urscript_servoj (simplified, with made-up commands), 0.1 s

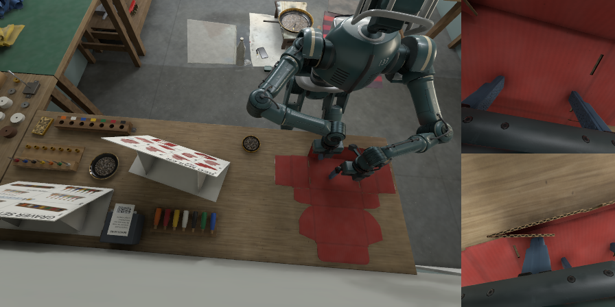R joints 88 36 -95 115 -97 76 -101, 405 -78 38, 9 15 -99, -1 99 15, 0. L joints 75 17 -80 88 70 -93 68, 488 30 15, 10 0 -100, 0 100 0, 110. Torso joints 304. Base. Camera 773 -484 906, -38 -1 -93, -7 100 2
right: servoj([1.5410, 0.6362, -1.6587, 2.0039, -1.6921, 1.3254, -1.7596])
right: rq_move(255)
left: servoj([1.3019, 0.2988, -1.3951, 1.5287, 1.2204, -1.6155, 1.1900])
left: rq_move(0)
set_torso([0.304])
set_base([0.000, 0.000, 0.0000])

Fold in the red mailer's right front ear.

right: servoj([1.5366, 0.7223, -1.6516, 1.9454, -1.6604, 1.3193, -1.9084])
left: servoj([1.2716, 0.3033, -1.4124, 1.5145, 1.2032, -1.5772, 1.1758])
set_torso([0.302])
set_base([0.000, 0.000, -0.0001])
